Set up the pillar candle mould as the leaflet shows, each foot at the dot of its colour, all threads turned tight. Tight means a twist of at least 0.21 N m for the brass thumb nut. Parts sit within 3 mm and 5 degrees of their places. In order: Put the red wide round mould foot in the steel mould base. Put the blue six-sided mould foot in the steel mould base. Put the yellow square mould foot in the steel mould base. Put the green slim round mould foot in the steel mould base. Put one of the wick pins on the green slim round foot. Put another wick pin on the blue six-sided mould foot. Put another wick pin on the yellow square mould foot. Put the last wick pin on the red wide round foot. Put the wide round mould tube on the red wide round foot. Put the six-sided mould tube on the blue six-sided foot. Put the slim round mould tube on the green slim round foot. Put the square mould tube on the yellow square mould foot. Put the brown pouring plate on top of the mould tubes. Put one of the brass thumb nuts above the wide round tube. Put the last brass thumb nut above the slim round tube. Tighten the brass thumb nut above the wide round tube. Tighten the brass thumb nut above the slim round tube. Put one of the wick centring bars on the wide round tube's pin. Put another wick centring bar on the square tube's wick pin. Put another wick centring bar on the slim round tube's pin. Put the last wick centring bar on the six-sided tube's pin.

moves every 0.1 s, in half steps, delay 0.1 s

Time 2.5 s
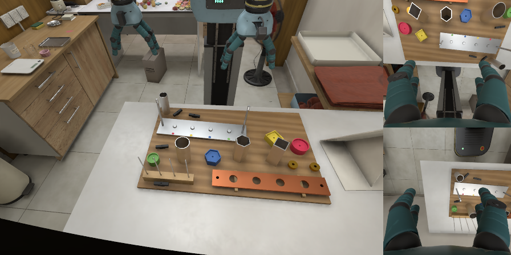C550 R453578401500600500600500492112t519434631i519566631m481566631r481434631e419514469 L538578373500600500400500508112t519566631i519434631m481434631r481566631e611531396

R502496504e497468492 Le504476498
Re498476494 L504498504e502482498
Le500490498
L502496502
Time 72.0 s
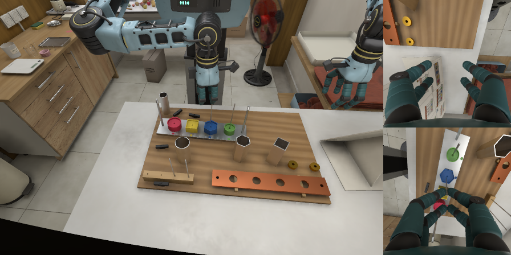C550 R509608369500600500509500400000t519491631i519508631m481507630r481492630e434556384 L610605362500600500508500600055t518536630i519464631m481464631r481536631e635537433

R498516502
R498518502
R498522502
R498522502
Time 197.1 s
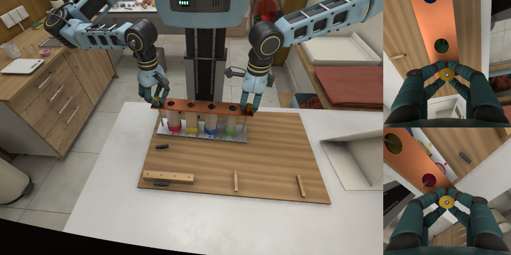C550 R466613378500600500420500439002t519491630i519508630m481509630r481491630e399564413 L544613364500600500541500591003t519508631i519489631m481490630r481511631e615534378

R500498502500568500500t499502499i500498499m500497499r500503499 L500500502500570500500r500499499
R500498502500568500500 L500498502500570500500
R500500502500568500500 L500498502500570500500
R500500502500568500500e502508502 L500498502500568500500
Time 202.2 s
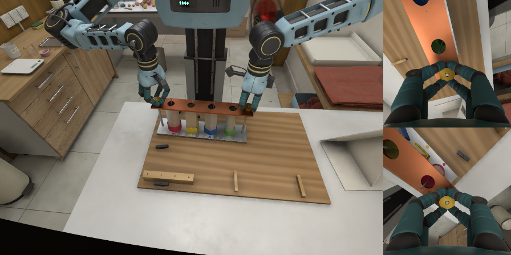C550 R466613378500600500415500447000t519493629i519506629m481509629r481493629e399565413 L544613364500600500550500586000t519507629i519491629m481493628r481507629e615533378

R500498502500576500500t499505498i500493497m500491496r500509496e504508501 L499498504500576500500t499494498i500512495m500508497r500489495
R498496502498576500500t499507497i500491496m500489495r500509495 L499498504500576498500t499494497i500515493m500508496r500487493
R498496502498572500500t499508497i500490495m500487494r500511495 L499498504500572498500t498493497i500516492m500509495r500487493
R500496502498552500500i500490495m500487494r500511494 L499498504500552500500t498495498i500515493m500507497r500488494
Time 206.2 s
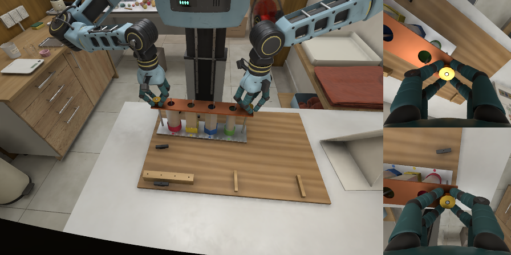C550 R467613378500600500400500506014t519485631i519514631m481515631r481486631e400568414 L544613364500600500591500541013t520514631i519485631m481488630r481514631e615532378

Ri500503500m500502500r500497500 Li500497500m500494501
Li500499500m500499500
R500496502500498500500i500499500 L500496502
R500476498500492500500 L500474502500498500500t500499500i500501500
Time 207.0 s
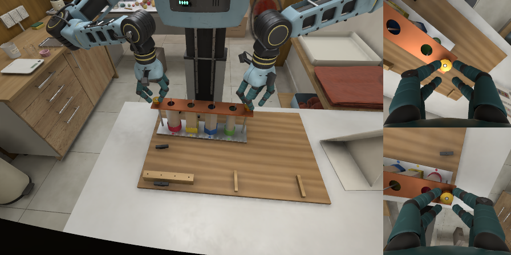C550 R466606376500600500400500492019t519482631i519518631m481518631r481481631e400566412 L547606362500600500588500548019t519518631i519482631m481481631r481518631e618531380

R503478463500424500500 L625486449500428500500
R503490461498422500500 L630488454500424500500
R501496461498422500500 L632488464500422498500
R499502462498422500500 L630490479500420498500
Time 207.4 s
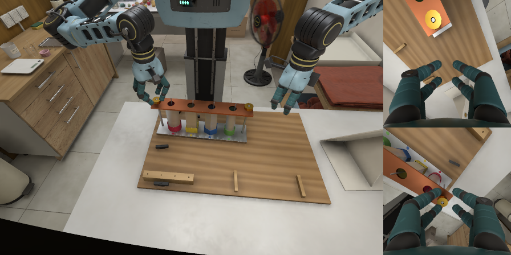C550 R467602369500600500414500449019t519482631i519518631m481518631r481481631e402562407 L569603353499600500560501580019t519518631i519482631m481482631r481518631e629534396

R499506462500422500500e509484480 L629490493500420498500
R499514462500422500500 L627490516500420498500e520534600
R501520461500422500500 L622488535500420498500e515538609
R501530461498422498500 L613490551500422498500e505546609
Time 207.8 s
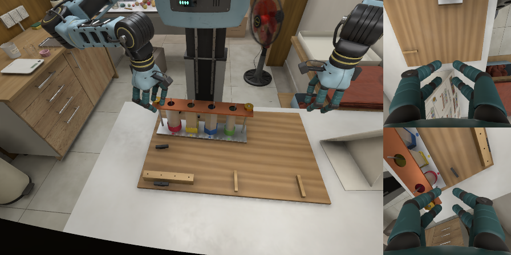C550 R467604361500600500446500416019t519482631i519518631m481518631r481482631e404560404 L591602352499600500517500599019t519518631i519482631m481482631r481518631e634538413

R500544464498424498500 L601494553502430498500
R500566465498428498500 L573508542502448498500
R501588469498436498500 L543522527502468498500
R498604478500454500500 L519522513
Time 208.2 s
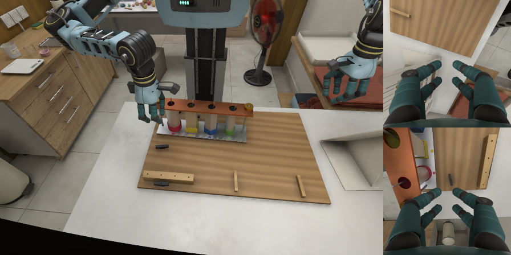C550 R468613355500600500488500401019t519482631i519518631m481518631r481482631e406561401 L607601360499600499479500598019t519518631i519482631m481482631r481518631e635545431

R498610486500472500500 L507512505
R497608496
R498602502
R499586504e514526508
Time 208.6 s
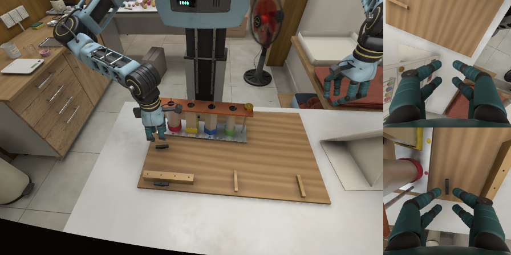C550 R467631352500600501505501400019t519482631i519518631m481518631r481482631e410566401 L609604361499600500475500597019t519518631i519482631m481482631r481518631e635545433

R499566504e511518504
R499540504
R499518504498500498500
hold
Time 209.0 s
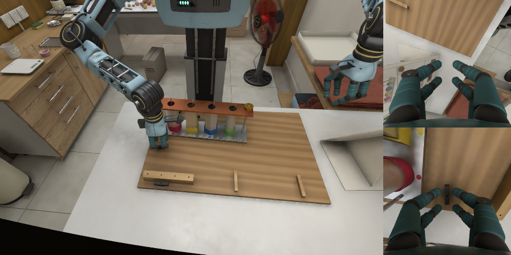C550 R468642352500600501505501400019t519482631i519518631m481518631r481482631e412570402 L609604361500600500475500597019t519518631i519482631m481482631r481518631e635545433

hold
hold
hold
R498510500
R498520500t500501500i500499500m500499500r500501500
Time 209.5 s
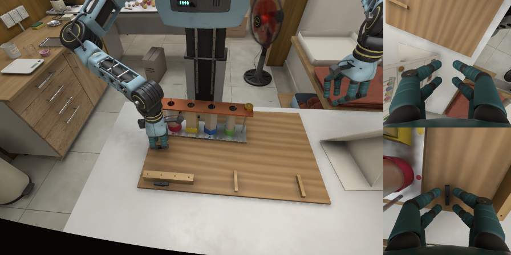C550 R468642352500600500506500400019t519482631i519518631m481518631r481482631e412570403 L609604361500600500475500597019t519518631i519482631m481482631r481518631e635545433

R498526502t500504498i500494498m500495498r500506498
R498524502t500503500i500497500m500497500r500503500
Rt500503499i500495499m500496499r500504499
R498508502t500502499i500497499m500497499r500503499
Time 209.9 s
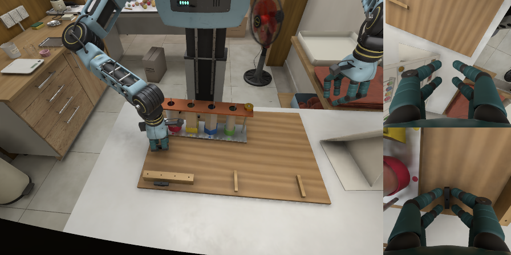C550 R467646352500600500506500400013t519485630i519514630m481516630r481485630e413572403 L609604361500600500475500597019t519518631i519482631m481482631r481518631e635545433

R498502502498500500500t500501500i500499500m500499500r500501500
Rt500503501i500497501m500498501r500503501
hold
Rt500504501i500497501m500497501r500503501
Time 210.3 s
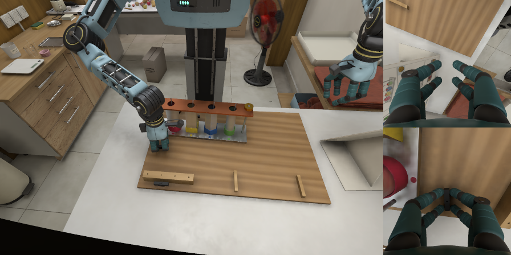C550 R467647352500600500506500400010t519487631i519512630m481514630r481487630e413572403 L609604361500600500475500597019t519518631i519482631m481482631r481518631e635545433

Rt500499500i500501500m500496500r500505500
Rt500502499i500498499m500499499r500501499
Rt500505498i500493497m500496498r500505498
R500498502
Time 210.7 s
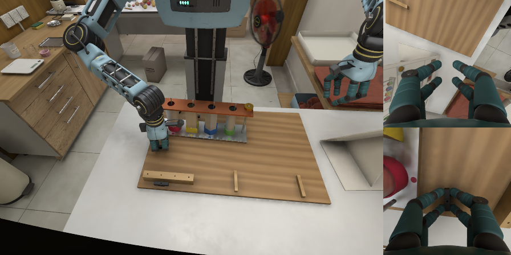C550 R467647352500600500506500400009t519488631i519512632m481512631r481489632e413572403 L609604361500600500475500597019t519518631i519482631m481482631r481518631e635545433

R500490502t500504499m500495498
R498480502
R498474502
R498476502
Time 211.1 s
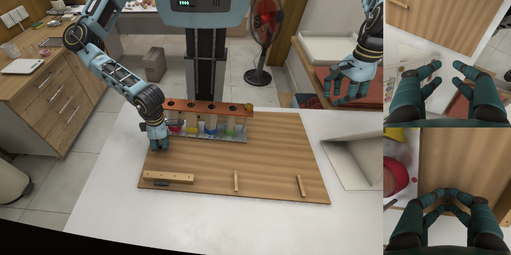C550 R468646352500600499506499400007t519489631i519511631m481512631r481489631e413572403 L609604361500600500475500597019t519518631i519482631m481482631r481518631e635545433

R498484502
hold
hold
hold
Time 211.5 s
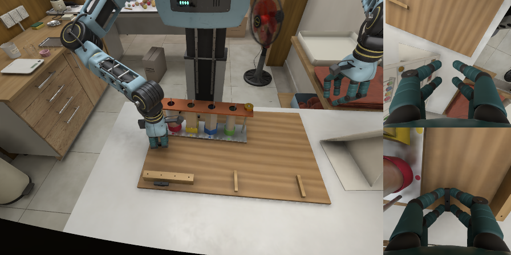C550 R467643352500600499506499400007t519489631i519511631m481512631r481489631e412571403 L609604361500600500475500597019t519518631i519482631m481482631r481518631e635545433

R498474502
R498446502
R501416504
R501400508500502500500
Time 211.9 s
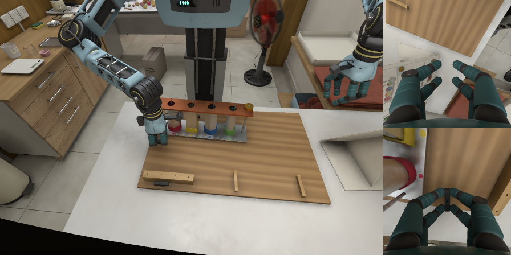C550 R468637352500600499506499400006t519489631i519511631m481512631r481489631e411570403 L609604361500600500475500597019t519518631i519482631m481482631r481518631e635545433

R505390517502504500500e480460491
R509386525502508500500
R515384538502510500500
R519386549502514498500
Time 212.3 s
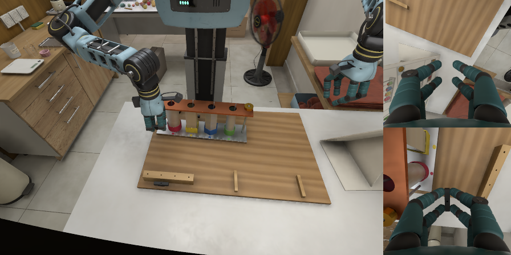C550 R469619355501600499503499400006t519489631i519511631m481512631r481489631e408563402 L609604361500600500475500597019t519518631i519482631m481482631r481518631e635545433

R526392564502518498500
R528398574501522496500
R530406578501522496500e496472491
R530418574501522496500e496458487
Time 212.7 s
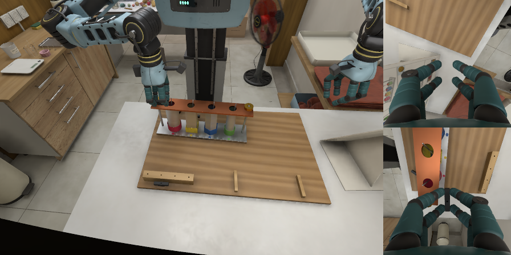C550 R473600365503600498492499400006t519489631i519511631m481512631r481489631e405559401 L609604361500600500475500597019t519518631i519482631m481482631r481518631e635545433

R523450559504516497500e498466488
R516482542504512497500e501482494
R509500525
hold
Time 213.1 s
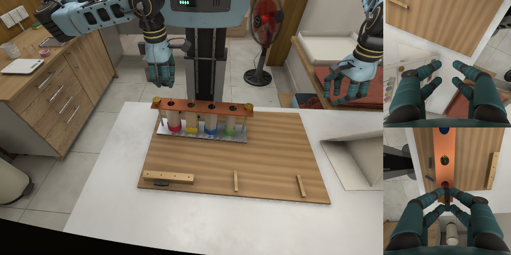C550 R478592375504600499482499402006t519489631i519511631m481512631r481489631e405554400 L609604361500600500475500597019t519518631i519482631m481482631r481518631e635545433

hold
R498500502
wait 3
R501524506
R504548509
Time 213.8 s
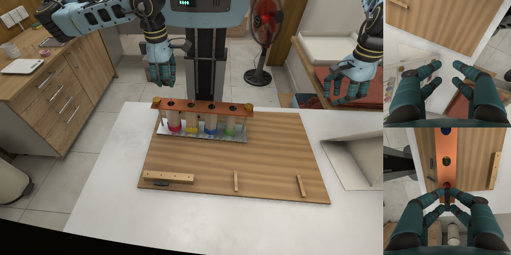C550 R478592375504600499482500402006t519489631i519511631m481512631r481489631e405554400 L609604361500600500475500597019t519518631i519482631m481482631r481518631e635545433

R504568511
R504572511
R502560510
R499544506
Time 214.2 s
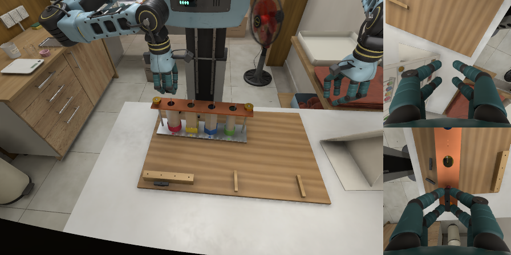C550 R479602377504600500482500402006t519489631i519511631m481512631r481489631e405558401 L609604361500600500475500597019t519518631i519482631m481482631r481518631e635545433

R498530502
R498522498
R497520496
R497518494
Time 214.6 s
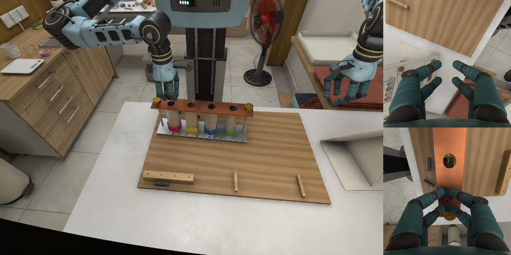C550 R479609377504600499482500402006t519489631i519511631m481512631r481489631e405561403 L609604361500600500475500597019t519518631i519482631m481482631r481518631e635545433

R497518494
R497518496
hold
hold
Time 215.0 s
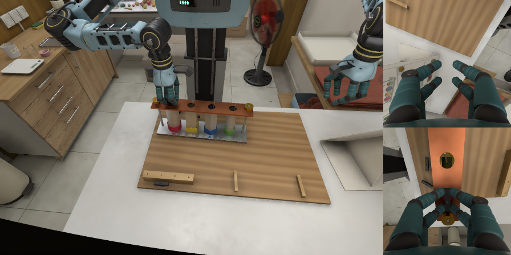C550 R479612376504600500482500402006t519489631i519511631m481512631r481489631e405562403 L609604361500600500475500597019t519518631i519482631m481482631r481518631e635545433

hold
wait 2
Rt500502499i500497499m500498499r500502499
Rt500501500i500501500m500501500r500501500
R498498502t500498500i500502500m500502500r500498500
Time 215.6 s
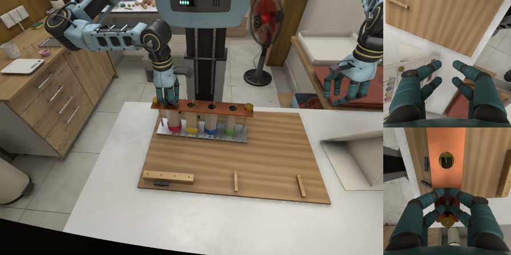C550 R479613375504600499482500402007t519489631i519512631m481512631r481489631e405562404 L609604361500600500475500597019t519518631i519482631m481482631r481518631e635545433

Rt500495500i500504500m500504500r500495500
Rt500493500i500506500m500506500r500493500
Ri500505500m500504500
R498500502i500503500m500502500
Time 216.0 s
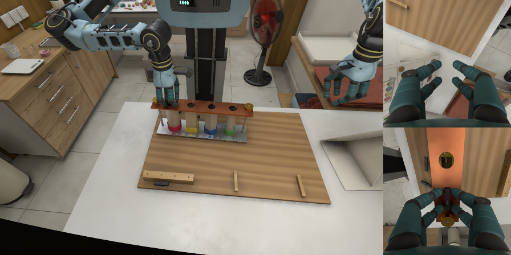C550 R479613375504600499482500402017t519483631i519516631m481517631r481484631e405562404 L609604361500600500475500597019t519518631i519482631m481482631r481518631e635545433

R498496502
R498476502
R500452502498498500500t500501499
R504428499498492500500
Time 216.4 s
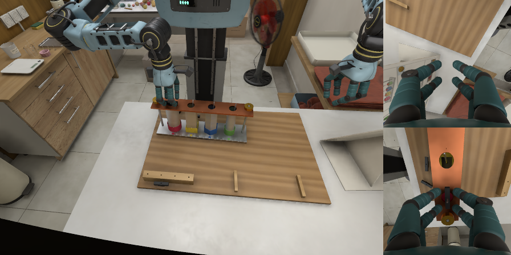C550 R479611375504600499482500402021t519482631i519518631m481518631r481482631e405562403 L609604361500600500475500597019t519518631i519482631m481482631r481518631e635545433

R512418498498484500500
R525436493498466498500
R537466493496448499500
R539504501494434499500e526492475
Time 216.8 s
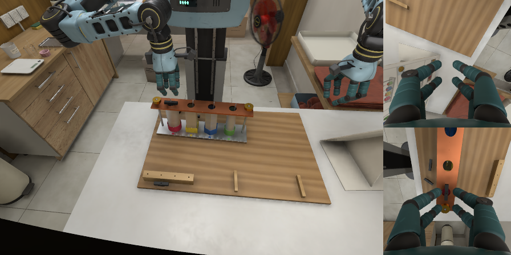C550 R482599375505600498495498400020t519483631i519518631m481518631r481482631e407557400 L609604361500600500475500597019t519518631i519482631m481482631r481518631e635545433

R535530516492430499500
R523542547490428500500
R509548574490428500500
R495550594492432499500
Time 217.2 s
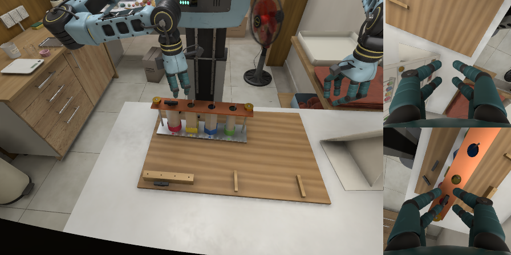C550 R488603378506600496536494407020t519483631i519518631m481518631r481482631e410557396 L609604361500600500475500597019t519518631i519482631m481482631r481518631e635545433

R486556602492440499500
R479572589494450501500
R478586569496462501500
R479598542498474500500
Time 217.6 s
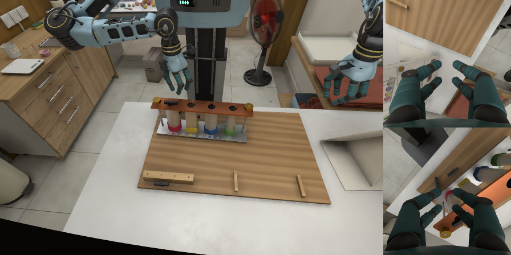C550 R485614394507599493566490426020t519483631i519518631m481518631r481482631e406561402 L609604361500600500475500597019t519518631i519482631m481482631r481518631e635545433

R480602522498484500500e486524533
R481602507
R482594499500496500500
R485578497
